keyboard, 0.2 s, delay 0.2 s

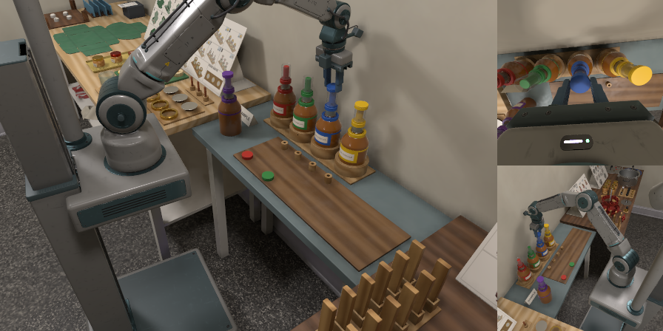R 255 554 1118, 11 99 6, 55 -1 -83, 39. Base. Camera 816, -1 61 79, 100 2 0

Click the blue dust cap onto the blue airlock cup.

> f2 k1 j2 x10
